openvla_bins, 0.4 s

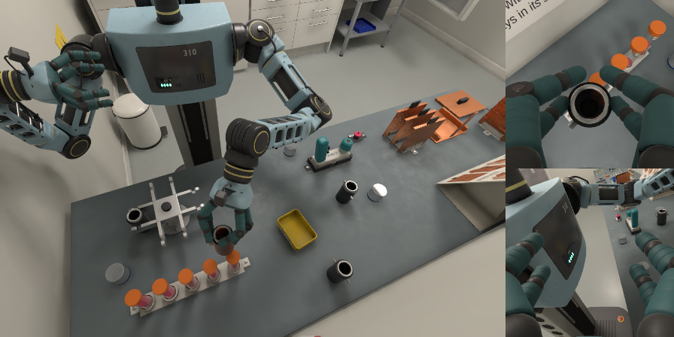R -349 -203 552, 89 -23 39, 34 90 -25, 85, tips 19 -51 131, 19 51 131, -19 51 131, -19 -51 131. L -70 147 517, -28 94 19, -94 -31 17, 11, tips 19 17 128, 19 -11 126, -19 -29 131, -19 29 131. Base. Camera 1541, 4 -57 -82

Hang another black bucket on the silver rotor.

127 128 128 128 128 128 194 128 128 128 128 128 128 128 128 128 128 128 128 56 112 144 127 135 138 25 128 128 128 128 128 128 128 128 128 128 128 128 128 128 128
